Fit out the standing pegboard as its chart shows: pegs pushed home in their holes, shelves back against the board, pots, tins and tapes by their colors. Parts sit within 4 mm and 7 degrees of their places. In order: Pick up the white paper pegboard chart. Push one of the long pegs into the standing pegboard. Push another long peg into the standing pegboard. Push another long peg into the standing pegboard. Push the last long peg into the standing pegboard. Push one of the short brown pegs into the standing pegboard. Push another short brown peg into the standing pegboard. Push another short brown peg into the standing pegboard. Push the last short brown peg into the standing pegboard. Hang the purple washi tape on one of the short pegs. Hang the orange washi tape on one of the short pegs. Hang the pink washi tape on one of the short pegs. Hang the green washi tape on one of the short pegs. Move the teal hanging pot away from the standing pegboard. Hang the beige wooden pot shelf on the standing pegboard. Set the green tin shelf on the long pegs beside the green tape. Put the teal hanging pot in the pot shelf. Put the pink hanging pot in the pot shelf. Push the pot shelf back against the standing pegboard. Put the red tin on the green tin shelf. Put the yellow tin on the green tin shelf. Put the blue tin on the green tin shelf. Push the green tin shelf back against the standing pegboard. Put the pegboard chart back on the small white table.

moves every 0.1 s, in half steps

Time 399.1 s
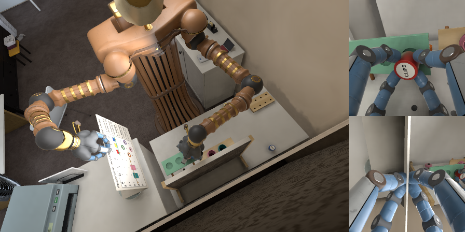C564 R383696302519598510593485467003t500489678i512500678m500512678r489500678e299669360 L477754304476596490546521586037t500528679i527501679m500471679r471500678e567707383

Rt502517489
Rt502517489
Rt502517489 L502498505
Rt502517489 L504498506
Rt502517489
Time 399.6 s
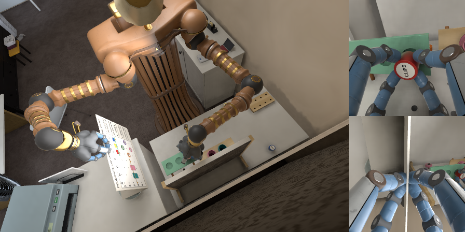C564 R382696302519598510593485467003t500489678i512500678m500512678r489500678e299669360 L477754305476596490546521586037t500528679i527501679m500471679r471500678e568707384

Rt502517489
Rt502517489 Li493499497
Rt502517489
Rt502517489 L500500504501500498500
Rt502517489 L498506506500500496500
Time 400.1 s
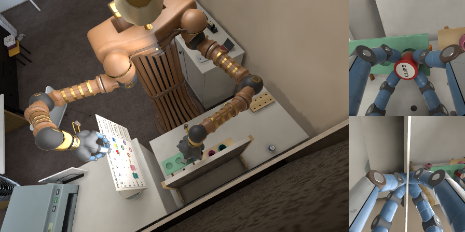C564 R382696302519598510593485467003t500489678i512500678m500512678r489500678e299669360 L478754305476597490546520586037t500528679i527500679m500471679r471500678e568707383

Rt502517489 L498508504
Rt502517489 L500508504
Rt502517489 L501508503
Rt502517489 L501508503
Rt502517489
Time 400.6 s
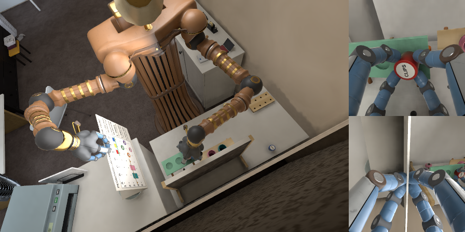C564 R382696302519598510593485467003t500489678i512500678m500512678r489500678e299669360 L477757305478597490546520586037t500528679i527500679m500471679r471500678e567708383

Rt502517489
Rt502517489
Rt502517489
Rt502517489 Lt500496498i496500498m500505498r505499498
Rt502517489 Lt500499500i499500500m500501500r501500500
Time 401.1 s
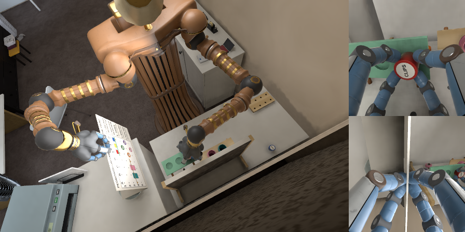C564 R382696302519598510593485467003t500489678i512500678m500512678r489500678e299669360 L477757305478597490546520586037t500528679i528500679m500471679r471500678e567708383

Rt502517489 Lt500501500i501500500m500499500r499500500
Rt502517489 Lt500502500i501500500m500499500r498500500
Rt502517489 Lt500502499i502500499m500498499r498500499
Rt502517489 Lt500503500i503500500m500498500r497500500
Rt502517489 Lt500505500i505500500m500496500r495500500
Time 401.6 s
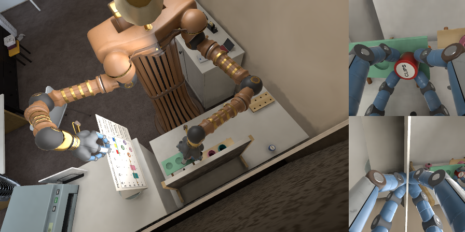C564 R382696302519598510593485467003t500489678i512500678m500512678r489500678e299669360 L477757305478597490546520586042t500531679i530500678m500469679r468500678e567708383

Rt502517489 Lr497500500
Rt502517489 Lr499500500
Rt502517489 Lt500502500
Rt502517489 L500492504t500502500i501500500
Rt502517489 L500472504
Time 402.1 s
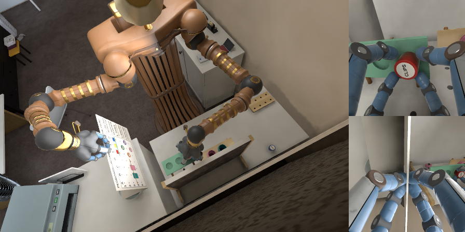C564 R382696302519598510593485467003t500489678i512500678m500512678r489500678e299669360 L477756305478597490546520586050t500535679i534500679m500465679r465500678e567708383

Rt502517489 L501456507e494472493
Rt502517489 L503448510t500499500e494466493
Rt501517489 L511458522t500499500i501500500m500499500r499500501
Rt501517489 L527484545503500499500
Rt501517489 L542510567504500500500
